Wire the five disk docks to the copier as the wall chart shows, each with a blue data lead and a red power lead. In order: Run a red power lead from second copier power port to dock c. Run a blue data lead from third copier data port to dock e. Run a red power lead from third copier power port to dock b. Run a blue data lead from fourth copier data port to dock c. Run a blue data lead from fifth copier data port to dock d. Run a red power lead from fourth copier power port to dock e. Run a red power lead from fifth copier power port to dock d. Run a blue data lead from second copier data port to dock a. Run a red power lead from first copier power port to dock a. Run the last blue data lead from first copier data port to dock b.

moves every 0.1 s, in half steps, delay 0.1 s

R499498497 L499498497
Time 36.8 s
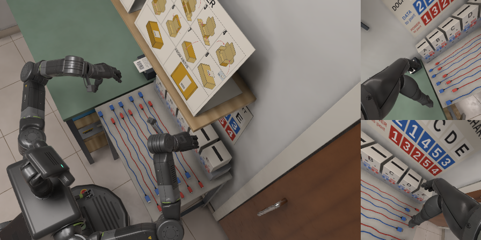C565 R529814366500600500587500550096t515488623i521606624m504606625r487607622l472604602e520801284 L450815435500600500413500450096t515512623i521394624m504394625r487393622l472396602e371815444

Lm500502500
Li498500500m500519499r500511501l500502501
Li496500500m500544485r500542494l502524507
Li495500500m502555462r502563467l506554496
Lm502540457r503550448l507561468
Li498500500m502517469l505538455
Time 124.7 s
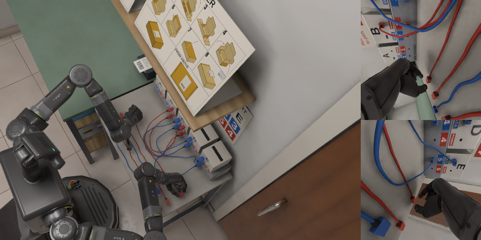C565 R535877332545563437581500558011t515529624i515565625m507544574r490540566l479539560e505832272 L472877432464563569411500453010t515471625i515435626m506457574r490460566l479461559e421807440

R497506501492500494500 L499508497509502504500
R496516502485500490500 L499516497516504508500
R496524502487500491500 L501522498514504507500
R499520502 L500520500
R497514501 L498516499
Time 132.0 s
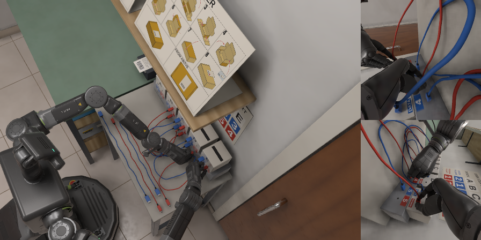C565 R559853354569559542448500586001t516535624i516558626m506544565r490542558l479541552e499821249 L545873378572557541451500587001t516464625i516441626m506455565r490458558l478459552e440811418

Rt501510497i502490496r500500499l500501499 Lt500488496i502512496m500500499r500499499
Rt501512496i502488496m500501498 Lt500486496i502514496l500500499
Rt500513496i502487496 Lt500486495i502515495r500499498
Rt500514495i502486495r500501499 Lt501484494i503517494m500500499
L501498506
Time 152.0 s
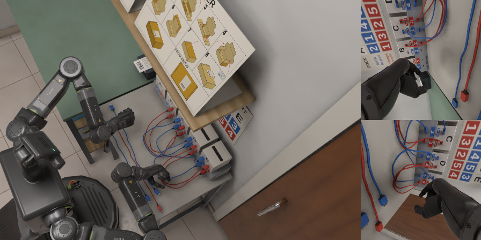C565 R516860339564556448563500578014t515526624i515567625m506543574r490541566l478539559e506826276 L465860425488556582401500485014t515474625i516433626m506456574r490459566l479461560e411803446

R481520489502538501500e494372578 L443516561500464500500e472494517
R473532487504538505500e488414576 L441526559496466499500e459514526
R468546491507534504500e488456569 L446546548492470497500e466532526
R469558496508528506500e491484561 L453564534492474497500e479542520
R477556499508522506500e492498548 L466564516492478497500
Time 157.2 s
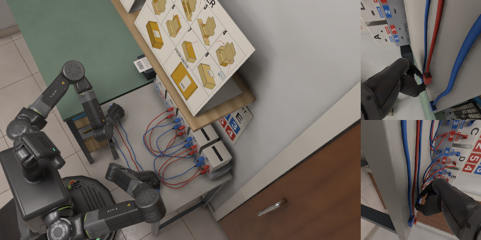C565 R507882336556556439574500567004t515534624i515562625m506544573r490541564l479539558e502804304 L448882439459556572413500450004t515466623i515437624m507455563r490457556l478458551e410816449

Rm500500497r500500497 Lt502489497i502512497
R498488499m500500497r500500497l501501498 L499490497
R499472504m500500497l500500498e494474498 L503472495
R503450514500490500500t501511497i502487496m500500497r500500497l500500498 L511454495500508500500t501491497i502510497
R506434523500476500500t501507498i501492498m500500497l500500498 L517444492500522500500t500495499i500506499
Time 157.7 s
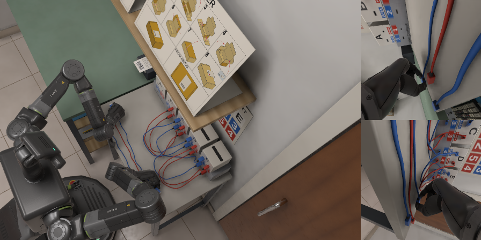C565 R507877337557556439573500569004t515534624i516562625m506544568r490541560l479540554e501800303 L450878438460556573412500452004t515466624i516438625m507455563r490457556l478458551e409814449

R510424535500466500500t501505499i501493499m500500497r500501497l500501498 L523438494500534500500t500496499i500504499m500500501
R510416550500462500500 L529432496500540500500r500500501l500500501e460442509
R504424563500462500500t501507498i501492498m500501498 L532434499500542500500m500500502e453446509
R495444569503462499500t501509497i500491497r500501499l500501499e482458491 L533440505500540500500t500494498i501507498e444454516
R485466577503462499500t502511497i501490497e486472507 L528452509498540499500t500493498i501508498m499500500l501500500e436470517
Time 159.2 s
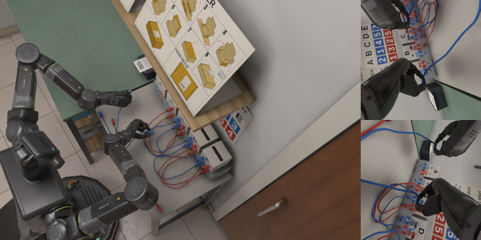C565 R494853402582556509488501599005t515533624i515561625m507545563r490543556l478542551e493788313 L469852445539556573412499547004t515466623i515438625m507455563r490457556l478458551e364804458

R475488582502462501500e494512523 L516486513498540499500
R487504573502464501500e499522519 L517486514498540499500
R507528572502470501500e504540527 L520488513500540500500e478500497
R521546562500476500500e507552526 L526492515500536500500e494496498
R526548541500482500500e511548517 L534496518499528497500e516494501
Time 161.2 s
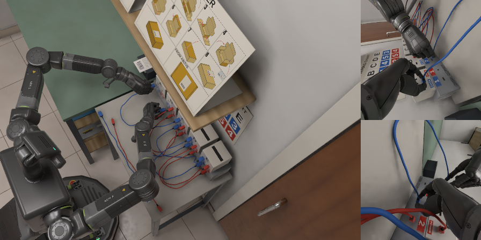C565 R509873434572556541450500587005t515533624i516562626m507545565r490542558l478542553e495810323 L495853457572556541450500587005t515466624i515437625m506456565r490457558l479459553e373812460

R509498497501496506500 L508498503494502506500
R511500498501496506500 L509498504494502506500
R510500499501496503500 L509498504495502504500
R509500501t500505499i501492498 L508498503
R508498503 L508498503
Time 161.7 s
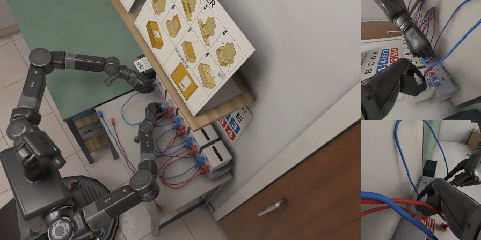C565 R512873434569558544448498585005t515533624i516562626m507545565r490542558l478542553e495810322 L497853459570560538451502587005t515466624i515437625m506456565r490457558l479459553e377814460

R506498502 L508496503
R509496501 L508496503
Rt501508498i501491497 L506498502
Rt500510498i501490497m500500499r500500499l500500499 Lt500493498i501506499
Rt500511497i501489497r500501498 Lt500492497i501507498m500500499r500500499l500499499
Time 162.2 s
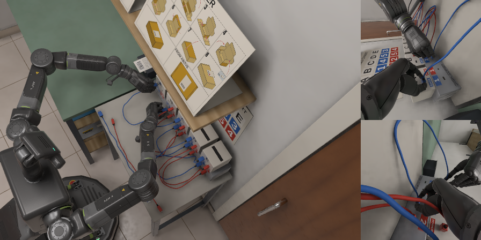C565 R512873435569558544447498585005t516532624i516561625m507545565r490542558l478541552e495810323 L498853459570560538451502587005t516466624i516437625m506456565r490457558l479459553e378814460

Rt501513496i502488496m500500498 Lt499490497i501509498
R506498499t500514495i502486495 Lt499490497i501511497m500500498r500499498
Rt500515495i502485495 Lt500489497i502512497l500500499
Rl500500499 Lt500488496i502513496
R508498498t502522492i504479491l501500500 L503498502t501481493i503519493
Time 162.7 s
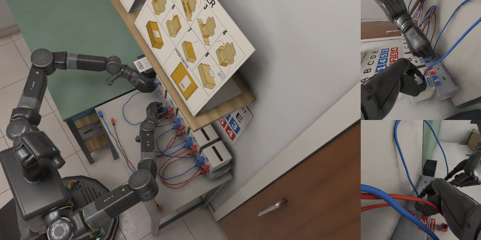C565 R512873435569558544447498585005t516533624i515561625m507545563r490543556l478542551e495810323 L499853459570560537451502587004t516466624i516438625m506456563r490457556l478458551e378814460

R512498501t502526490i505474489 L507498504t502476490i504523490
R516500501i505474488 L510498507t502475490i504524490
R519500501t502527489 L513500509m500499500
R523500501 L514500507
R525500502 L516502508
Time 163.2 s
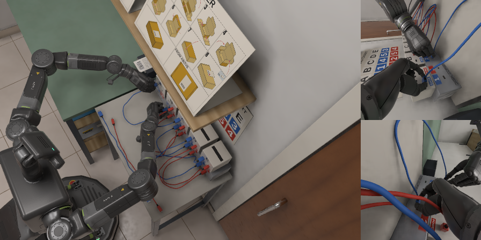C565 R513873435568558544447498585004t517534624i516560625m507545563r490543556l479542551e494811324 L499853460570561537451503587003t519465624i524439625m506455563r490457556l478459551e380815460

R527500503500502500500 L518502509
R525502502 L519502511
R523500501 L516500508
R523502501 Lt502475490i496523490
R519502501 L513500506
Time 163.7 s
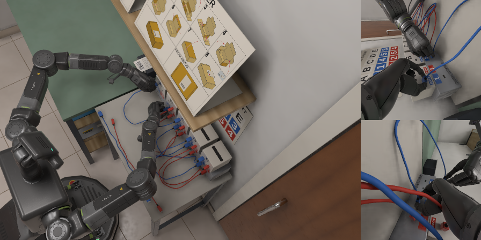C565 R514873436568559544447498585004t517534624i516560625m507545563r490543556l479542551e494810325 L500853461570561537452503587004t517466624i522439625m506455563r490457556l478459551e381816459

R510500499 L506498499
R504498498 L494496494t504475489i502523490e488486499
R495496497 L491494489e486488500
R493496496 L489494488e490492501
R493496496
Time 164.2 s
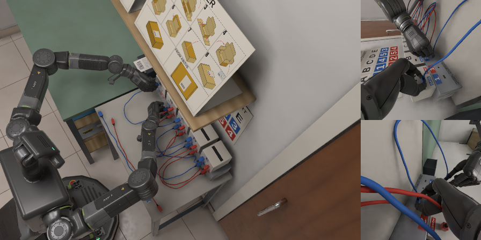C565 R514873436568558543448498585004t516534624i516560625m507545563r490543556l479542551e494810324 L500853460570560538451502587004t515465624i515438625m506455563r490457556l478459551e380814460

hold
Rt502523491i504477490l500500499
Rt501515495i503484495r499500499
Rt500511497i499488496
Rt499507498i495492497m500500502r500499501l500499501 L496494492
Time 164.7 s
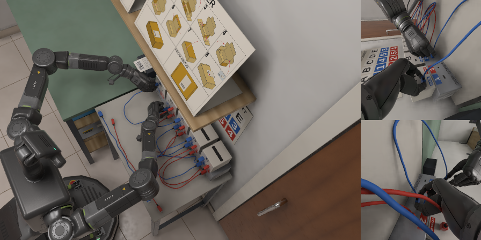C565 R514873436569558543448498585005t516533624i518561626m507545563r490543556l478542550e494810324 L500853460570560538451502587004t515465624i516438625m506455563r490457556l478459551e379814460

Rt499500499i498500499m500499507r500498507l501498505 L499494497
Rt500495500i499506500m500499509r500498506l501498509 L503494499
Rt500494500i499506500m500499505r500498507 L503494502
Rt501494500i500505500m500500502r500499505 L505496503
Rt500497500i500502500m500500502r500499503 L507496504
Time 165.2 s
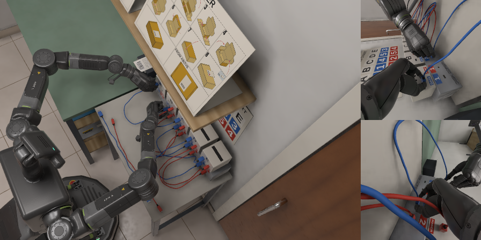C565 R513873436569558544448498585013t515527624i515567625m507543571r490540565l479539559e494810324 L501853461570560537452502587003t517464623i516438625m506455563r490457556l478459551e380814459

R501500498t500499500r500500502
Rt500501500m499500502 Lt503477490
Rm499500502 L502496501
L499496497
L498496496
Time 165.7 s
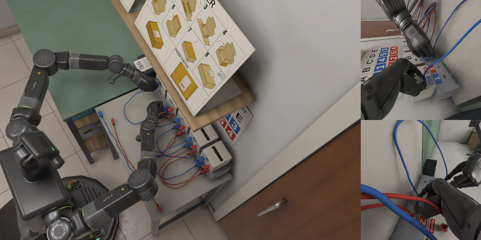C565 R513873436569558543448498585014t515526624i515568625m506543574r490540566l479539560e494810324 L501853461570560537452502588003t517464623i516438625m506455563r490457556l478459551e380815459

L496496495
Ri500499500 L496496495
hold
Lt502484494i502518493
Lt501491498i501511497
Lt501490497i501512496
Lt502486495i502515495
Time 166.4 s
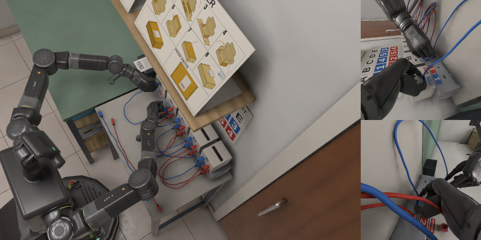C565 R513873436569558543448498585014t515527624i515567625m506543574r490540566l479539560e494810324 L500853460570560538451502587004t516465624i515437625m506455563r490457556l478459551e380814459

Lt502490497i502511497
L501496498t502487496i502514496
L503496502t502485495i503517495
L507496504t501490497i501511496
L510498507t501488496i502514495
L512498508t501485495i502517494
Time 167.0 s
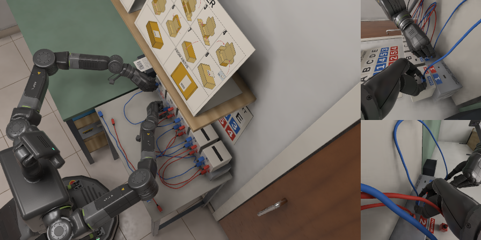C565 R513873436569558544448498585014t515527624i515567625m506543574r490540566l479539560e494810324 L501853461570560537452502587004t517465624i515437625m506455563r490457556l478459551e381815459

L512498511t501482493i503519493
Lt501480492i504521492
Lt501478491i505524490
L505498503t500478491i504526490
L499500497i498527488
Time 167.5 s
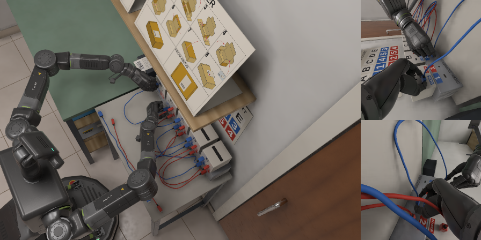C565 R513873436569558544448498585014t515527624i515567625m506543574r490540566l479539560e494810324 L502852462571560537452503587002t519464623i526438625m506455563r490457556l478459551e382815459

L493504493
L494498494
hold
L496496495t503477491i501526489
L496496495
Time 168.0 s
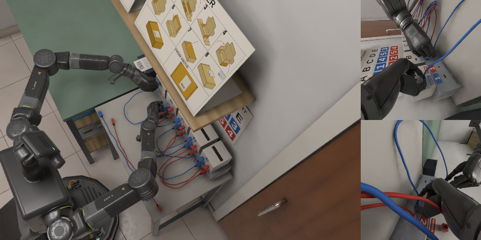C565 R513873436569558543448498585014t515527624i515567625m506543574r490540566l479539560e494810324 L501853461570560538451502587003t516464623i519437625m506455563r490457556l478459551e380815459

L496496495500500500500
Lt504484494i502518493
Ri500499500 Lt502491497i501509497
R498498496t500505499i500494499m500500499r500500499l500500499 Lt500499500i501500500
R496498495t500501500i500498500m500501500l500499500 L496496495t500501500i501499500
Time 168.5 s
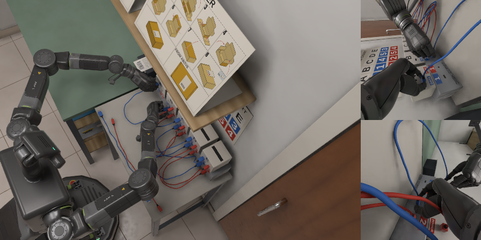C565 R513873436569558543448498585013t515527624i515567625m506543574r490540566l479539560e494810324 L501853461570560538451502587004t515465624i515437625m506455563r490457556l478459551e380815459

Rt500503500i500497500l500499500 L496496495t500501500i501499500
R488496489501500498500t500507498i501493498m500500499r500501498l500500499 L489496491t500501500i500499500
R472496481501500496500t500500501i500499500m500500501r500500501l500501500 L477496484504500498500
R455486470499504494500t500498501i500502501r500500501 L464494474508498496500e463480502
R445472463499512494500i499504501e499470490 L451492462508498496500e451472501
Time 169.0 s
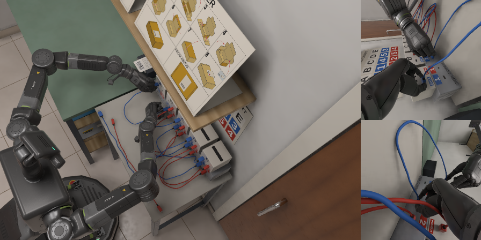C565 R509873433570557543448499585007t515531624i516562625m506543574r490540565l478539559e496810321 L498853459571559539451502587008t515467624i516435625m506455563r490457556l478459551e375813460

R449460464499518497500 L452488461505494496500t500502500i500501500m500501502r500501502l500501501
R459462468500520500500 L462492467504488498500t500503500m500502506r500503503l500501503
R470462473500520500500 L474492473503486499500t500503500i499501500m500502507r500502507
R475464476500520500500 L480494472499486502500m500500505l501501506e491458492
R474462473500522500500 L477494470499484502500m500500502r500500503
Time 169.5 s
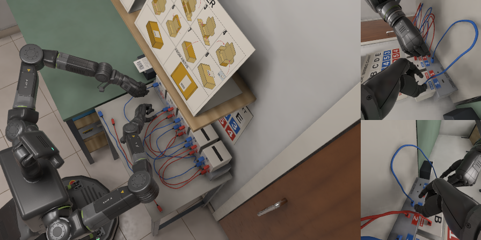C565 R499864426576556533461500592010t515529625i515565625m506544574r490540566l478539559e494801320 L489851452569556547444499583009t515470624i515435626m506457569r490459561l478460554e368802458

R468456465498524499500 L468494462499480502500m500500502r500500502
R464448452498526499500 L459488456500476500500m500500502r500500502l500500502
R469450441500528500500e484450494 L454490453500472500500m500500502
R484464430500534500500 L453496452501468498500m500500502r500500502
R502484417500538500500 L456502454500466500500m500500502
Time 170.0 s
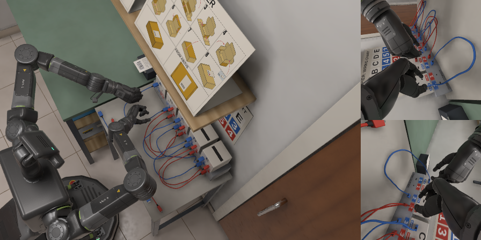C565 R492854415581556516481500598010t515529625i515565625m506544575r490540566l478539559e491791319 L479850443558556558430499571009t515470624i515435626m506457572r490459565l478460559e363809459

R518500408500540500500 L467506463500466500500m500500502
R527508398500540500500e507488476 L476506472500466500500
R531510391498538499500 L479508474500466500500
R532510387498538499500 L478510476500464500500m500499501e554492498
R530512386500538500500 L476512475502464501500
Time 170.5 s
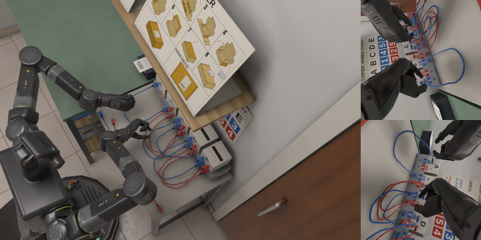C565 R497854390582556489513500599010t515529625i515565625m506544575r490540566l478539559e493788312 L471852436540557572412500548009t515470624i515435626m507457574r490459566l478460559e371810460

R533512385500538500500 L476516475502464501500
R533514385499536502500e517504453 L475520476502466501500
R534514383497538501500e516500451 L477516477500466500500
R533512385498538499500e517506449 L475516476500466500500
R533510385500538500500e516508443 L477514477502464501500
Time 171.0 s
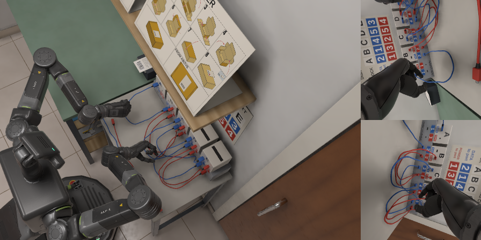C565 R505857362575556465542500591010t515529625i515565625m506544575r490540566l478539559e498789300 L465856431517557581402500521009t515470624i515436626m507456575r490459566l478460559e387810458

R534512383500536500500e515510438 L478518478502464501500
R533512390500538500500e515512438 L482518481502464501500
R528510403500538500500e510512452 L483518482502466501500e571510473
R523516412499538502500e509516458 L478526478499468502500e569504469
R518520416502534501500e508518455 L469538470496470499500e564496468
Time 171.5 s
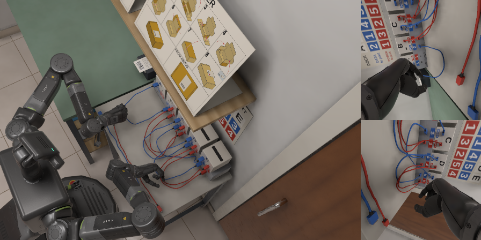C565 R512861335561556444568500573010t515529625i515565625m506544575r490540566l478539559e501791286 L459861427493556582400500492009t515470624i515436626m507456575r490459566l478460559e404812452

R508538419504532505500e512530457 L466554465491474499500e561496466
R495556432507528504500e513542473 L469558467491478499500e554494469
R487566448507526504500e516550491 L476552475491482499500e544500469
R483558467507520504500e512544501 L484542480494486498500e535504476
R488538482505514503500 L489528488494490498500e521506483
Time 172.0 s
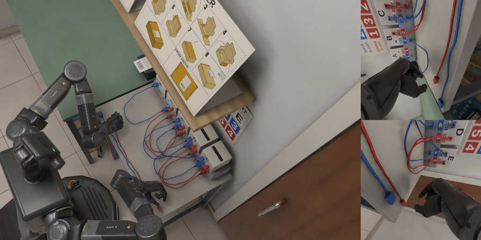C565 R512873318543561434584500554010t515529625i515565625m506544575r490540566l478539559e504801280 L452874420479561576404500473009t515470624i515436626m507456575r490459566l478460559e417812444

R491518492503508502500 L493514493e511502491
hold
hold
hold
R497510498491490496500 L500508500509500504500e524490478
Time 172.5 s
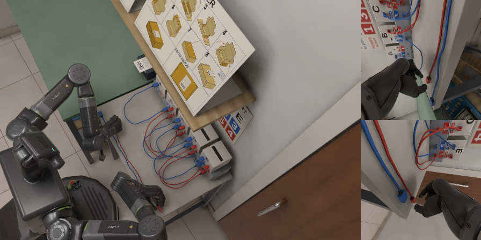C565 R510877317539563433587500550010t515529625i515565625m506544575r490540566l478539559e504803280 L451877418476563574405500470009t515470624i515436626m507456575r490459566l478460559e418812443

R496522495484482492500 L500516500517498507500e544478462
R496528495487486491500 L500522500514498504500e543480461
R498522496 L498520499e524488478
R498516499 L497516501e514494483
R497510501 L497510501e509490489
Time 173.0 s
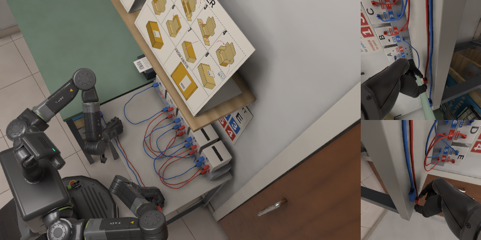C565 R511882316547556432582500557010t515529625i515565625m506544575r490540566l478539559e505807285 L451881419474556578405499469009t515470624i515436626m507456575r490459566l478460559e426809436

hold
hold
hold
Rt501504500i500497500 Lt500498501i500504500
Rt501506500i501495500 Lt501496500i501506500
R498502499t501507500i501494500 Lt501495500i501506500
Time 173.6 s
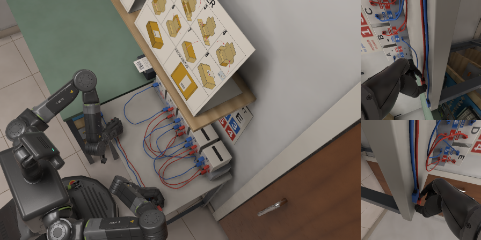C565 R510882316547555432582499557009t514530625i515564626m506544574r490540566l478539559e505807285 L451882419474556579405500469009t514470625i515436626m507456575r490459566l478460559e426807435

Rt501506500i501493500 Lt500494500i501508500
Rt501505500i501492500 Li501509499
Rt500505500i501491499 Lt500495500i501510499
Rt501502499i501493498 Lt501497499i502509498
Rt501507497i502488496m500500499r500500499l501500499 Lt501491497i502514496m500500498r500500498l501500499
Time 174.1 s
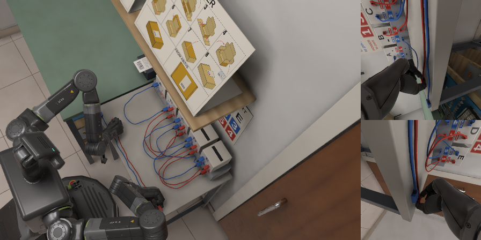C565 R511882316548555432582499557001t514536625i515562627m506544574r490540566l478539559e505807285 L451882419474556579405500469002t515465625i515440627m507456575r490459566l478460559e426807435

Rt502512495i503483494m500500497r500500497l501500497 Lt502486495i503518493m500500497r500500497l501500497
Rt502515495i504480493 Lt502485495i504519493m500500497
Rm500500497r500500497l501500497 Lt502484495i504520493m500500497r500500497l500500498
R497502498i503481493m500500497r500500497 L496500499m500500497r500500497l500500498
R496500499t501513496m500500497l500500498 Lm500500497l500500498
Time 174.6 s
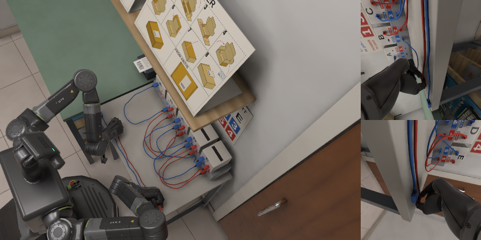C565 R511882316548555432582499557000t515538624i516561627m506544571r490540562l479540556e505807285 L451881419474556579405501469000t515463624i517441627m507456571r490459562l479460556e426807435

R498484503499498504500m500500497r500500497l500500498 L498494496i502521492m500500497r500500497l500499498e499490497
R503464509501496503500 L498486496499502502500e501476491
R514444522500484500500t502513496i503485495m500500497r500501497l500501498 L500476500500504500500m500500497r499499497l500499498e498460489
R521434533500470500500t502509497i502490497m500500497l500501498 L504468508500508500500t502489496i501515495m500500497l500499498e486456500
R528426548500464500500t501507498i501491498m500500497 L511462517500514500500t502492498i500511497m500500497l500499498e472452510
